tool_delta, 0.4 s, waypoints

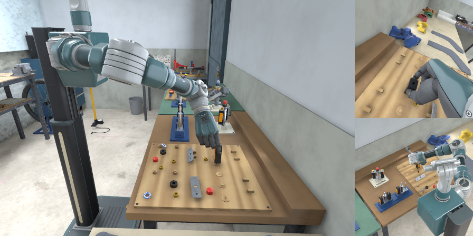R 146 373 620, 34 94 -1, -2 0 -100, 9, tips 15 29 124, 16 62 125, 7 44 66, -10 40 58, -21 41 53. Base. Camera 440, 0 38 92, 100 -1 0

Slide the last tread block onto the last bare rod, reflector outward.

R510478432506500484491t502521493i503481493m500500497r500501498l500501498 B500500500
